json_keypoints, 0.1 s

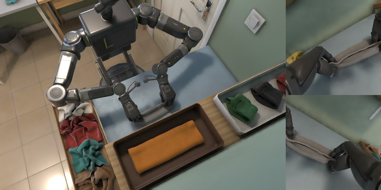R 555 -78 23, 27 17 -95, 96 -5 26, 5, tips 18 33 125, 27 51 126, 4 53 126, -12 48 121, -28 49 109. L 555 94 23, 27 -16 -95, -96 -4 -27, 5, tips 15 -32 125, 20 -52 126, 5 -53 126, -13 -49 122, -27 -49 109. Base. Camera 841 -172 1043, -36 16 -92, 46 89 -3
{"right": {"points": [522.7, -97.5, 136.9, 543.1, -77.0, 19.8, 566.8, -78.2, 26.3], "thumb": [18.1, 32.6, 124.8], "index": [26.8, 51.1, 125.7], "middle": [4.0, 53.3, 125.7], "ring": [-12.4, 47.7, 121.4], "little": [-27.7, 48.9, 109.1]}, "left": {"points": [521.8, 114.0, 136.8, 542.3, 93.7, 19.6, 566.8, 94.7, 26.4], "thumb": [14.6, -32.0, 125.0], "index": [20.5, -52.0, 126.0], "middle": [4.9, -52.9, 125.9], "ring": [-12.8, -48.6, 122.1], "little": [-27.3, -49.3, 109.3]}, "base": [0.0, 0.0, 0.000]}

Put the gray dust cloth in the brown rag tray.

{"right": {"points": [522.8, -98.3, 134.5, 544.5, -78.0, 17.8, 563.9, -79.0, 23.0], "thumb": [19.1, 65.8, 110.7], "index": [19.2, 35.5, 118.1], "middle": [4.6, 43.9, 121.3], "ring": [-11.9, 45.1, 120.2], "little": [-27.8, 49.2, 109.1]}, "left": {"points": [523.4, 114.8, 134.9, 545.1, 94.1, 18.2, 564.4, 94.9, 23.4], "thumb": [18.6, -67.0, 110.0], "index": [19.3, -33.5, 117.8], "middle": [5.1, -43.3, 121.4], "ring": [-11.9, -44.2, 120.1], "little": [-27.3, -49.5, 109.3]}, "base": [0.2, 0.0, 0.000]}
